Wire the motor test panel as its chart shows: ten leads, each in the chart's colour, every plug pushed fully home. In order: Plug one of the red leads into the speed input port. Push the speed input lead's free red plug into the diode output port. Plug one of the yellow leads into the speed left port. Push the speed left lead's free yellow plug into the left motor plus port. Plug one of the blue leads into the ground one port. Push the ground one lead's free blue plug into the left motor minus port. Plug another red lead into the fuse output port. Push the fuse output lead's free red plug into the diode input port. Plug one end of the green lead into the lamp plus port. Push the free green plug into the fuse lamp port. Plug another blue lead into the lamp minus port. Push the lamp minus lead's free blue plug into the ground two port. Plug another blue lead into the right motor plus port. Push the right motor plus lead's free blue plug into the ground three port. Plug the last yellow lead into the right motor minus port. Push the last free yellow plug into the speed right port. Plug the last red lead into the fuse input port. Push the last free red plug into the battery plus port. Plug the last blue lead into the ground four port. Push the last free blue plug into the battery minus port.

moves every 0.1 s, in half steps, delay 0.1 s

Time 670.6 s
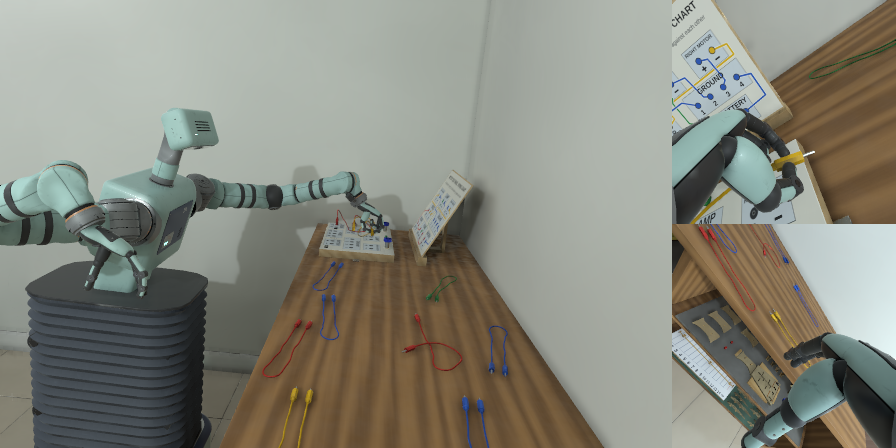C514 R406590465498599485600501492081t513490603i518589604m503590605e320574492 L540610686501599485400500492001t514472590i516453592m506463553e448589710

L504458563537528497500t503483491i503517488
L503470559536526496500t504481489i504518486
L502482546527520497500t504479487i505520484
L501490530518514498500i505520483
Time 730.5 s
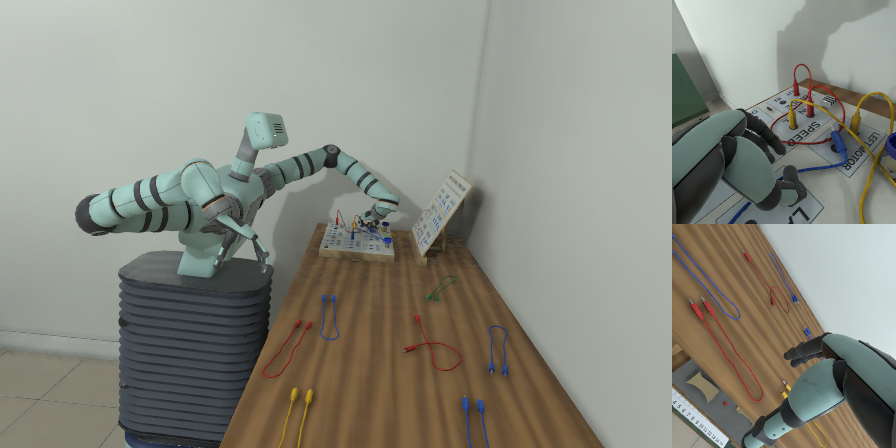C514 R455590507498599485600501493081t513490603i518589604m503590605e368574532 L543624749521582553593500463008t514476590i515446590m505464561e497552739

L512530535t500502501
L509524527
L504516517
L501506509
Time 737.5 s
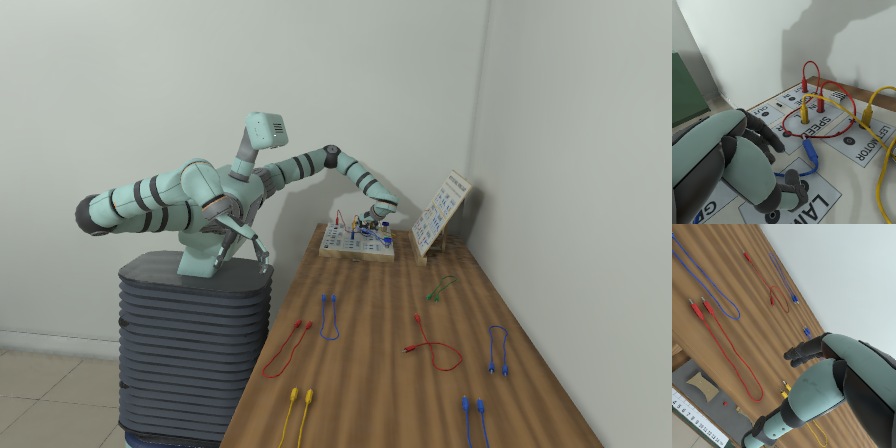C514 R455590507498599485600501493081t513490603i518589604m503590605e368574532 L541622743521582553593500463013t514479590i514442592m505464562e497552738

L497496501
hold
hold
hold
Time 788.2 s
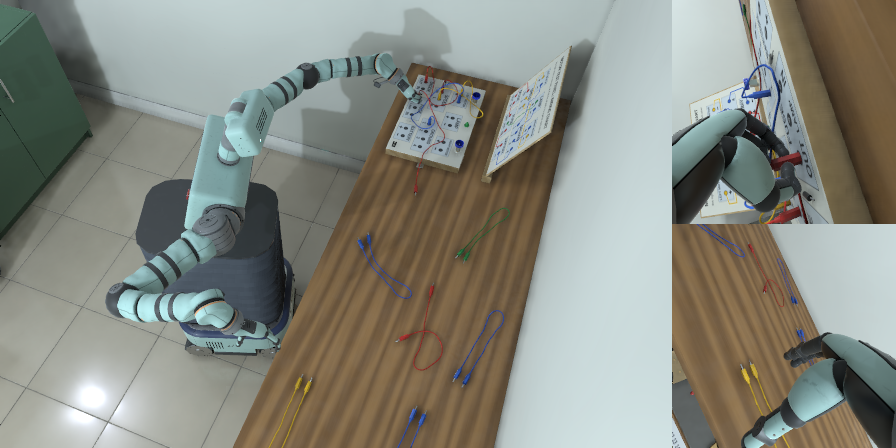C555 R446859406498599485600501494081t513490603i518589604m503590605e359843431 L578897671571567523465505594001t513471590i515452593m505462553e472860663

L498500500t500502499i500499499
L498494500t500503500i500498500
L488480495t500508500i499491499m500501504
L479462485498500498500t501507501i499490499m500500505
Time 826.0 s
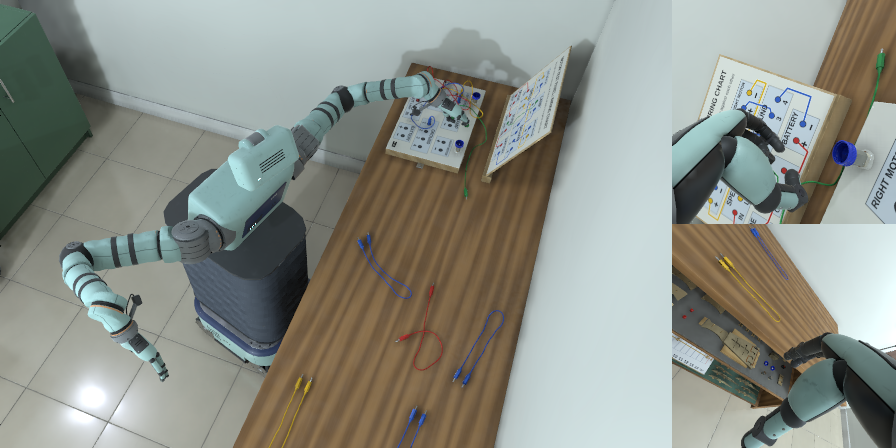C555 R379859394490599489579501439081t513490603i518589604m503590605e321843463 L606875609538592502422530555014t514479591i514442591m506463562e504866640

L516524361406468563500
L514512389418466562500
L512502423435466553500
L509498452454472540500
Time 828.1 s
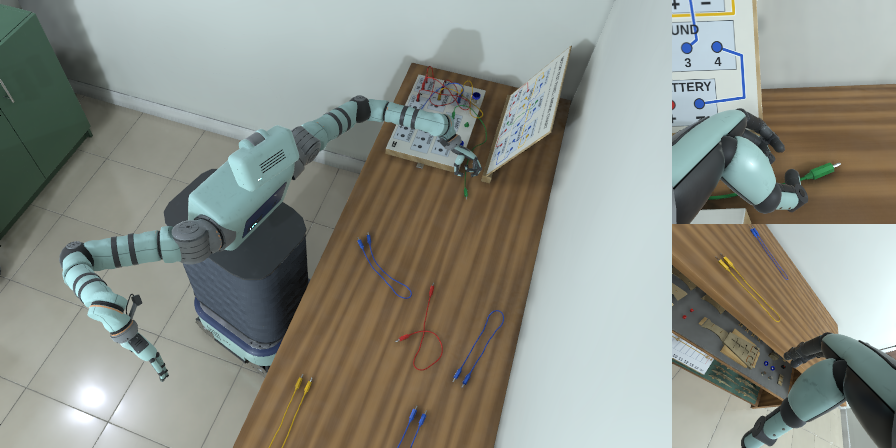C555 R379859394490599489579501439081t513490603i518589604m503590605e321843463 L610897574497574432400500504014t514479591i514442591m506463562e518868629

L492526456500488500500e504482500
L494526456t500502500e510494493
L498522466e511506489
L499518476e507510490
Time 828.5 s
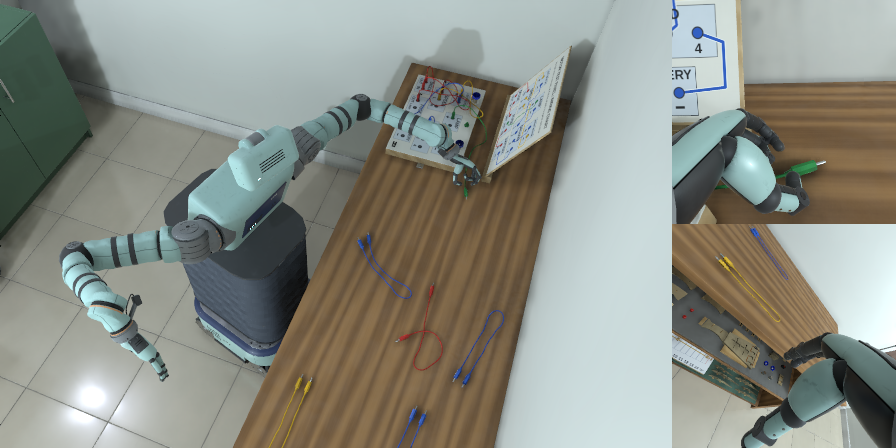C555 R379859394490599489579501439081t513490603i518589604m503590605e321843463 L609902566501574433400500499017t514481591i514440592m506463562e520866629

L497514486e502512494
L498510492500498500500
L498508496
hold
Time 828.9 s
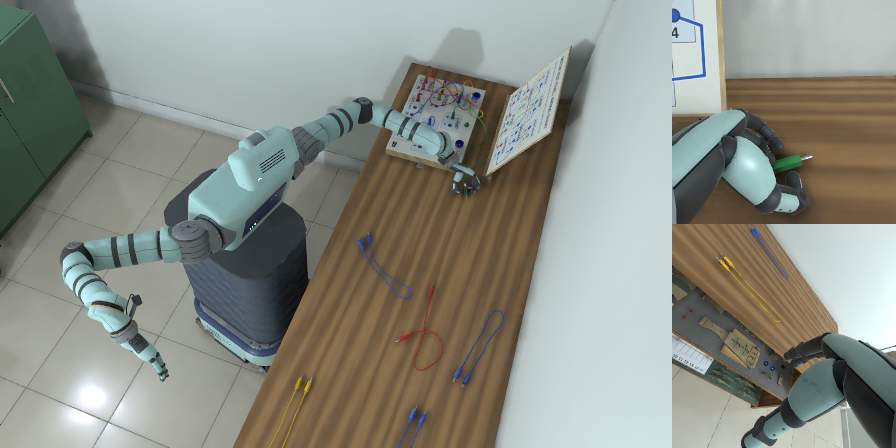C555 R379859394490599489579501439081t513490603i518589604m503590605e321843463 L610906562501574433400500498017t514481591i514440592m506463562e521868627

hold
Lm499501501
Lm499501502
hold
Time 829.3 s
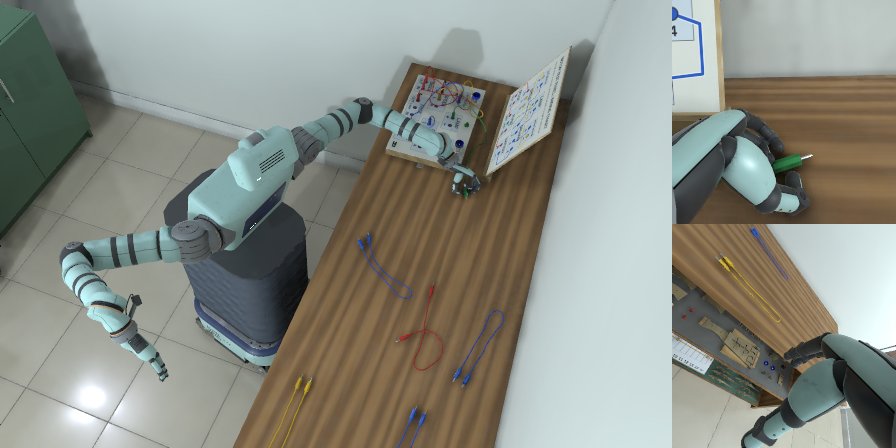C555 R379859394490599489579501439081t513490603i518589604m503590605e321843463 L609906562502574433400500498017t514481591i514440592m505463561e521868627

hold
Lt500497500i500503500
Lt501495500i501505500
Lm500499501
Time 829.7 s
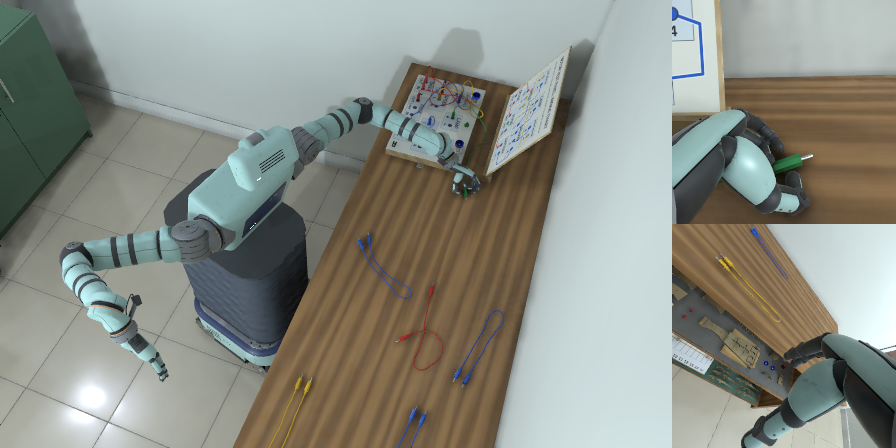C555 R379859394490599489579501439081t513490603i518589604m503590605e321843463 L610906562502574433400500498016t514481591i514441592m505464561e521868627

Li501505500
Lt500498500i500505500
Li500505500
Lt500498500i500505500
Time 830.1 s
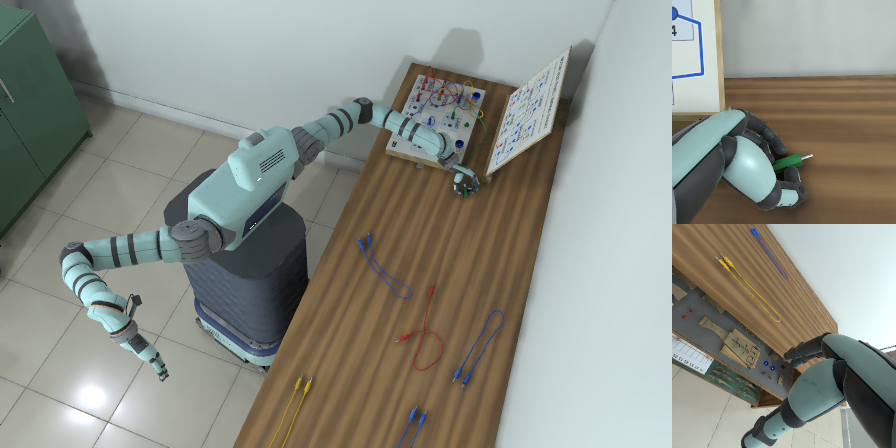C555 R379859394490599489579501439081t513490603i518589604m503590605e321843463 L610906562502574433400500498008t514476591i515447592m505463561e521868627

Lt500497500i500505500
Lt500497500i500505500
Lt500501500i501505500
hold
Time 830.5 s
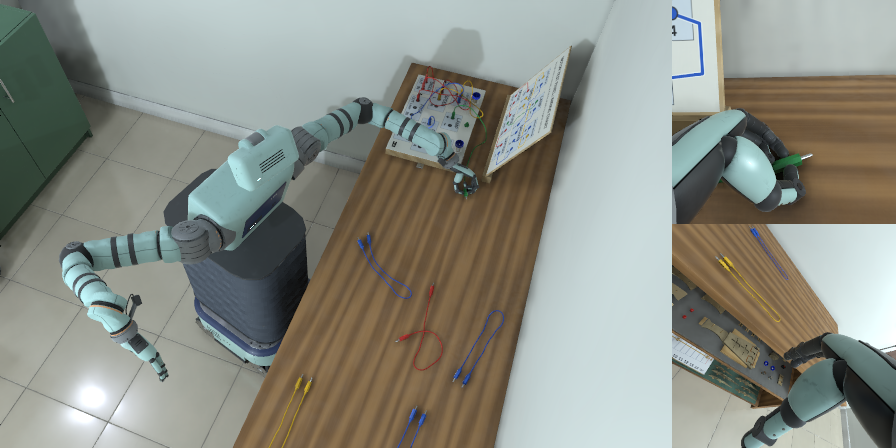C555 R379859394490599489579501439081t513490603i518589604m503590605e321843463 L610906562502574433400500498004t514474591i515452592m505463561e521868627

Lt501492496i502508495m501500500
Lt502482490i503514489m500500498
Lt503476485i504518484
Lt503477486i504518485m500500497
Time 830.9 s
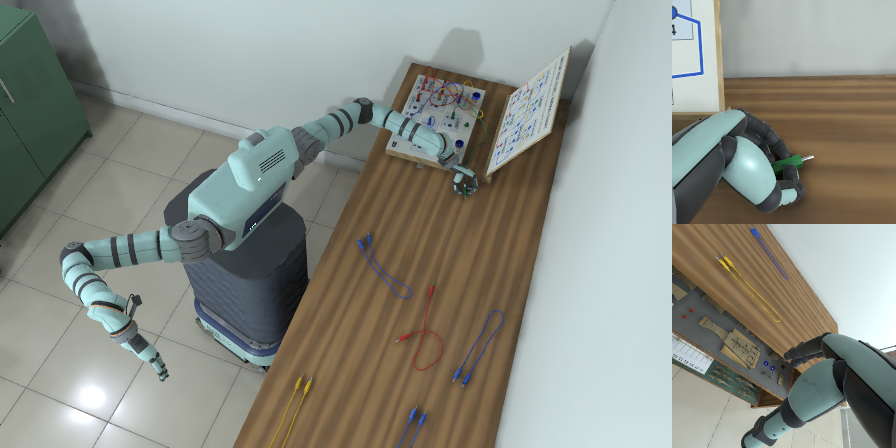C555 R379859394490599489579501439081t513490603i518589604m503590605e321843463 L610907562501574433400500498002t514474590i516455591m505463561e521868627

Lt504476485i505520484
Li505520484m500500497
Lt504478486i505519485
Li505520484m500500497
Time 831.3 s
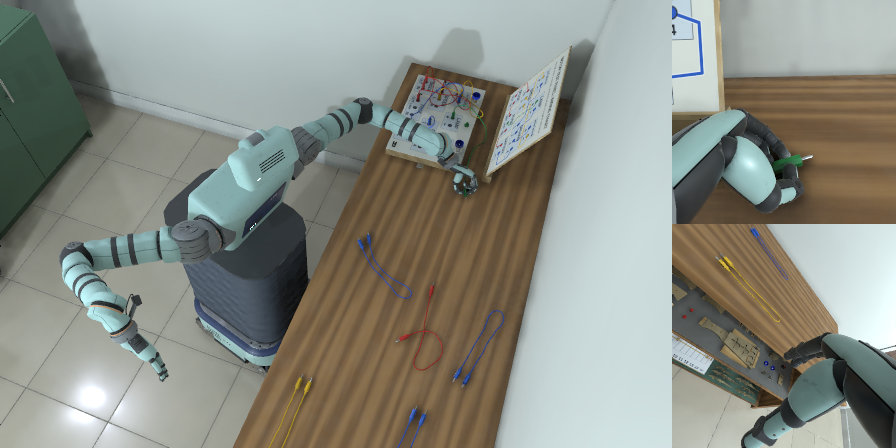C555 R379859394490599489579501439081t513490603i518589604m503590605e321843463 L609907562501574433400500498002t514473591i516454592m505463558e521868627

L498496502t503477485i505521483
L496478504500502500500m500500498
L492452506t503479486i505519483m500500498
L487422511502504498500t503483489i504516487m500500498
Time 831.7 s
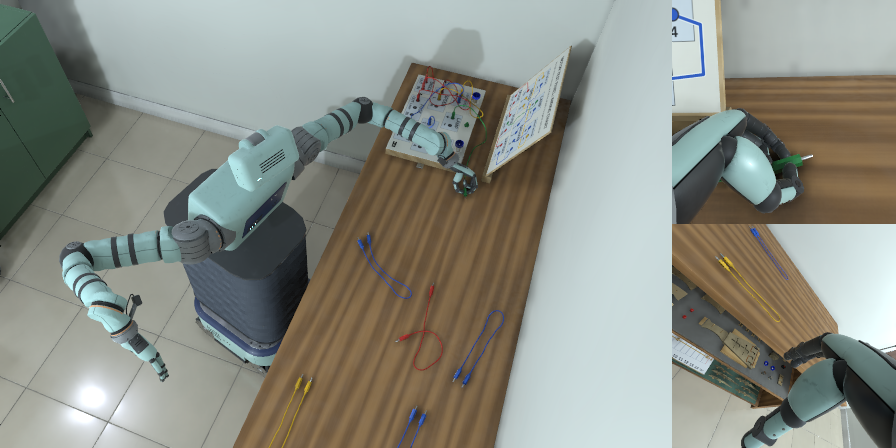C555 R379859394490599489579501439081t513490603i518589604m503590605e321843463 L609905563501574433400500499001t514473591i516454593m505463555e521867628

L485398515504506498500t502487493i503513491m500500498
L487386519508506500500m500499498
L490384528512506501500t502484491i504515489m500499499
L496386538520508499500t502482489i504516487
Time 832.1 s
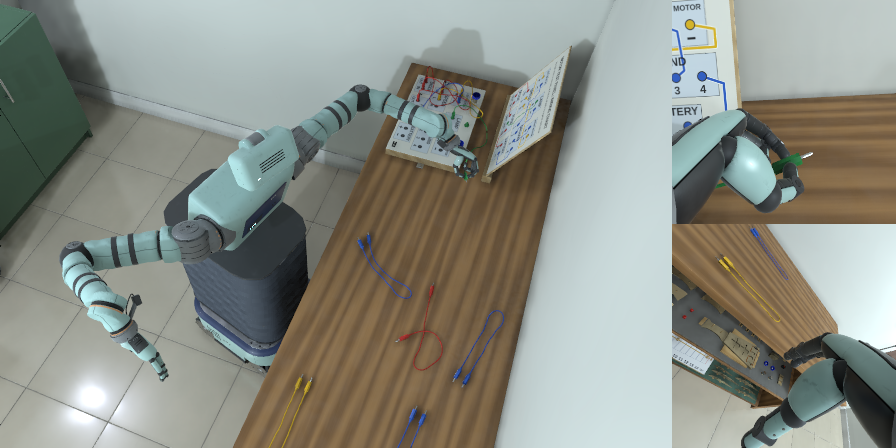C555 R379859394490599489579501439081t513490603i518589604m503590605e321843464 L607885566499576435400501502001t515473591i515454592m505463552e519855631

L501390548528508500500t503480488i505518485m500500501
L507396558536508498500t503478486i505520483
L510400569542508496500t503477485
L514410579546508495500
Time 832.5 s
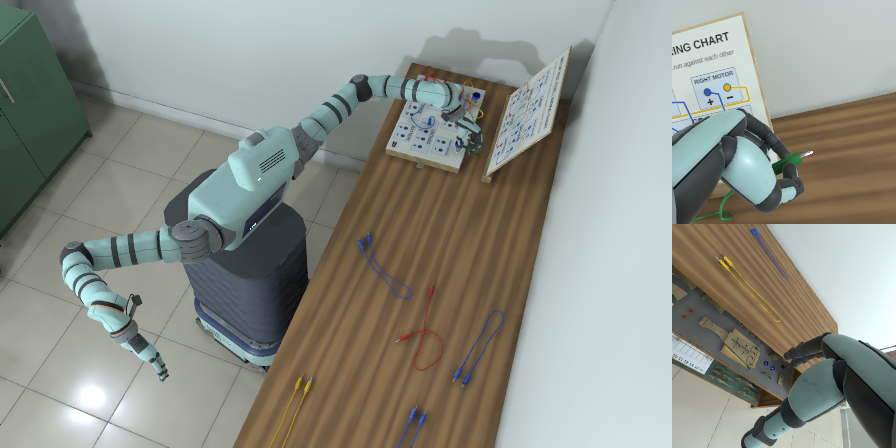C555 R379859394490599489579501439081t513490603i518589604m503590605e321843463 L607862577497588452400501508001t515472591i516454592m505462552e520843629

L517422583550510495500i505520482
L519434587552510493500
L521444589553508491500
L523454591553508491500
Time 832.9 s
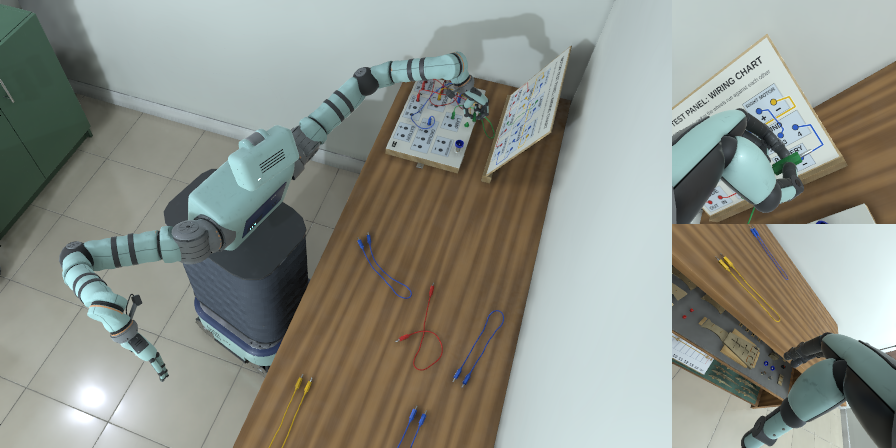C555 R379859394490599489579501439081t513490603i518589604m503590605e321843463 L611845596499599487401501516001t515472591i516454592m505462553e523830622

L521464593555508489500
L511476595555510487500
L497490598551512487500
L473504599547512489500
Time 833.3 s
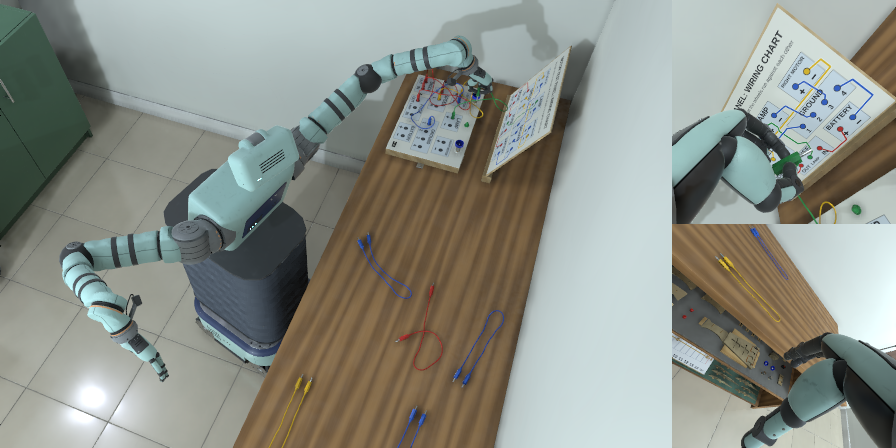C555 R379859394490599489579501439081t513490603i518589604m503590605e321843463 L616838617507596526403501523001t515472591i516454592m505462553e524824617

L450514599543512488500e478618565
L435522595537510488500
L421530588531506490500
L416542575524504493500
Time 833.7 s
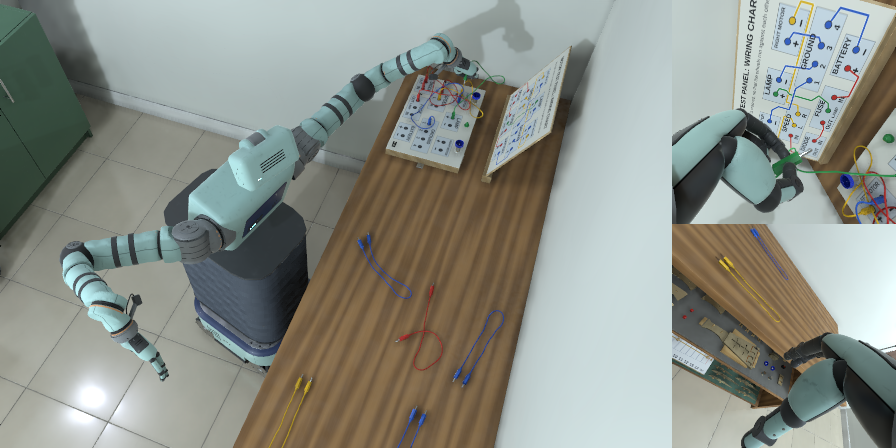C555 R379859394490599489579501439081t513490603i518589604m503590605e321843464 L607841639520583552406501533001t515472591i516455591m505462553e519847630

L414554565520502495500i505520484
L419568558514502497500
L425580552510502499500
L434590542510500499500
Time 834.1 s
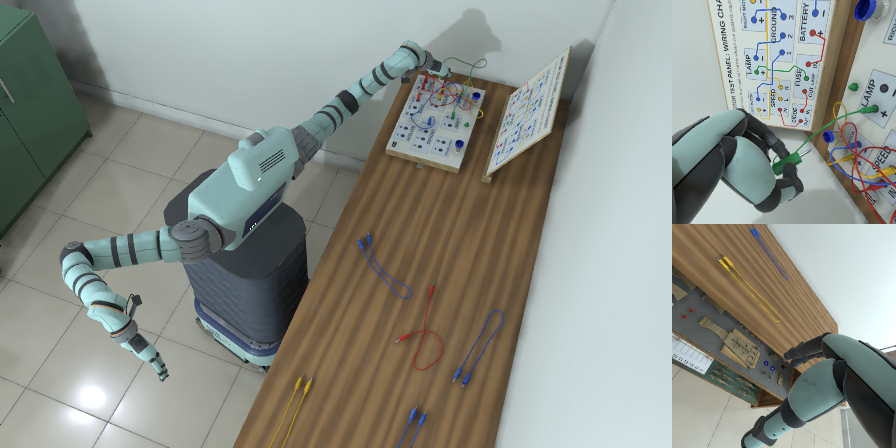C555 R379859394490599489579501439081t513490603i518589604m503590605e321843463 L589852654526573563407502537001t515472591i516455591m505462553e506871637

L444596533508498498500
L459594524506500500500
L473584515504500500500
L483562509
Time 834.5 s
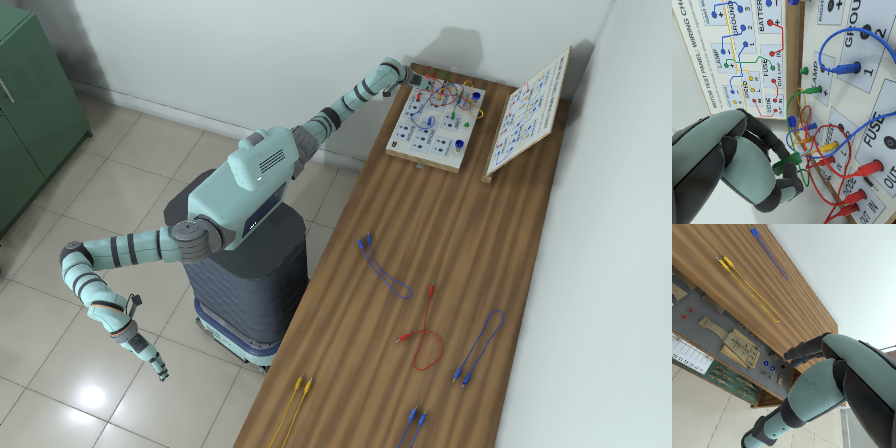C555 R379859394490599489579501439081t513490603i518589604m503590605e321843463 L577873662528568568407501537001t515472591i516455591m505462553e491890636

L492538504502500500500
L496516502t503479486i504518486
Lt502483489i503515490m500500499
L498498502t502487493i502511494
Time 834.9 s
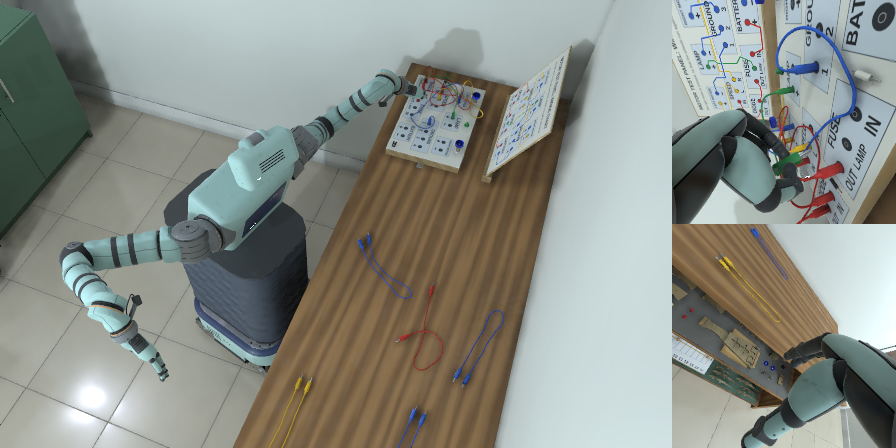C555 R379859394490599489579501439081t513490603i518589604m503590605e322843463 L575883663528567569407501537001t515472591i516455591m505462553e486896633

Lt502489494i502509495
L498500502
L496510506496500494500e495518488
L493520510495500488500e487532479
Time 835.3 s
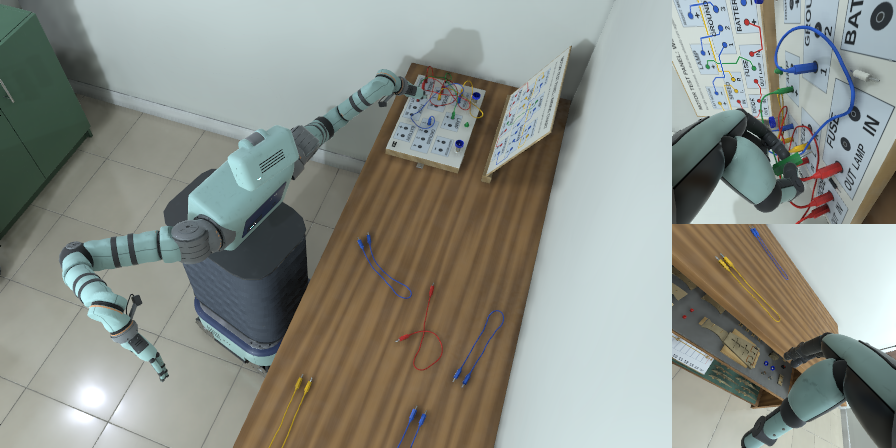C555 R379859394490599489579501439081t513490603i518589604m503590605e321843463 L575883663528567569407500537001t515473591i516455592m505462552e486897633

L494528508497500490500e485530479
L496530504
L498524504
L500516502
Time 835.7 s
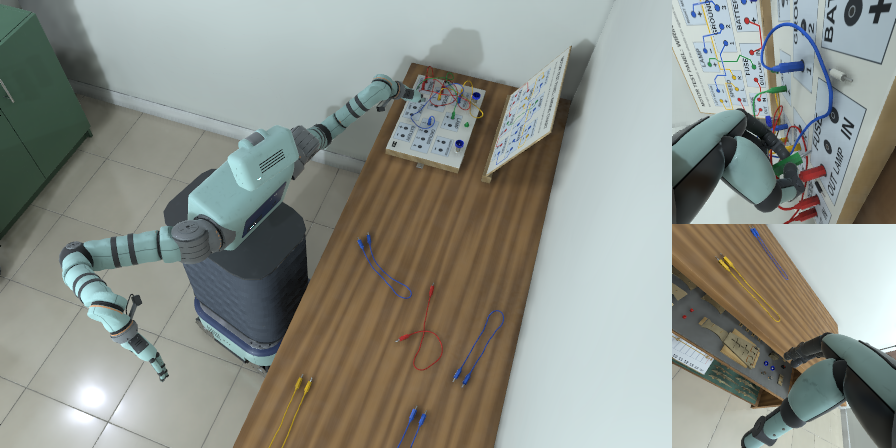C555 R379859394490599489579501439081t513490603i518589604m503590605e321843463 L574890664532567567407507537001t515473591i516455592m505462552e483903629

L504512504
L506508506
L508504504
L506504502
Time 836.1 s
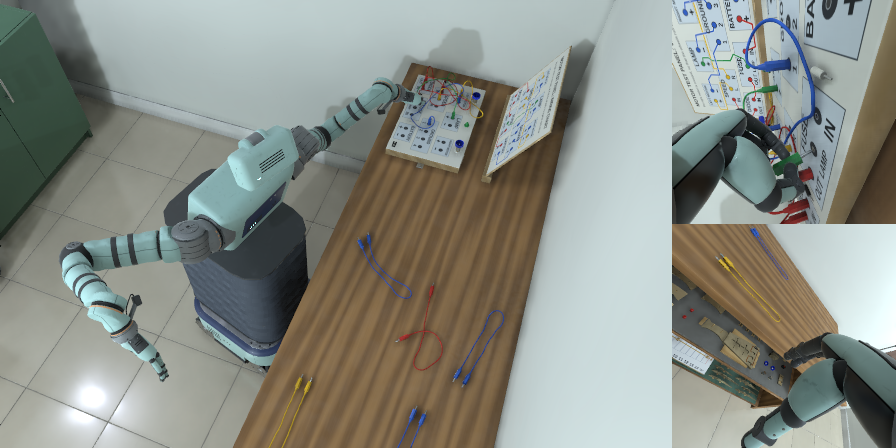C555 R379859394490599489579501439081t513490603i518589604m503590605e321843463 L575893665532567567407507537001t515473591i516455592m505462552e483904628

L498504498t501487493i502510494m500500501
L494506492t503485492i503512492
L495506490t503483490i503514490
L494508492t504481488i504516488
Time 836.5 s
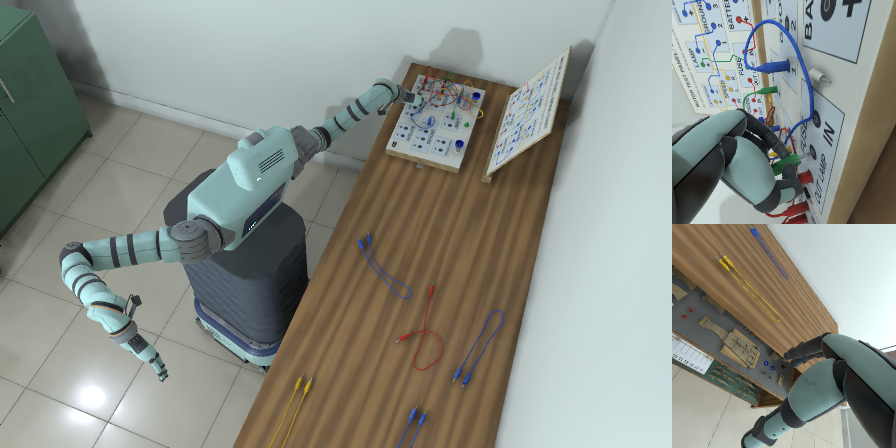C555 R379859394490599489579501439081t513490603i518589604m503590605e321843463 L576894664532566567407507537001t513473591i516455592m505462552e483904628

Lt504479487i504518486
Lt505478485i505520484
hold
hold
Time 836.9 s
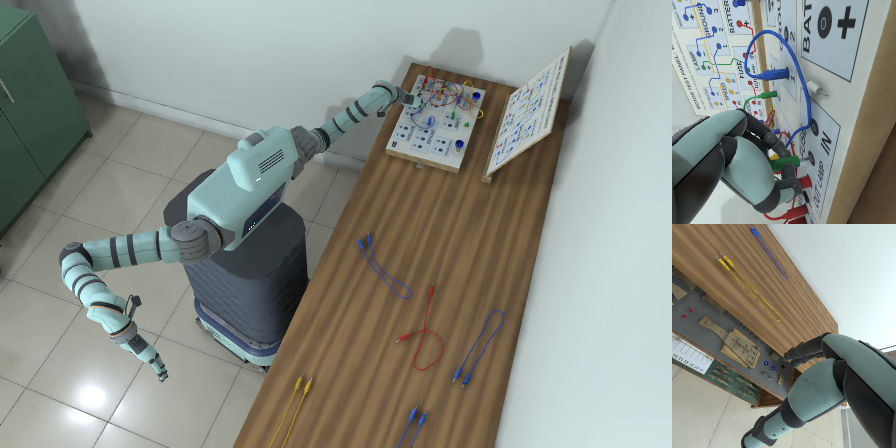C555 R379859394490599489579501439081t513490603i518589604m503590605e321843463 L575894663532566567407508537001t513472590i516454592m505462552e482905627

hold
L500500504
L500494504
L500484504
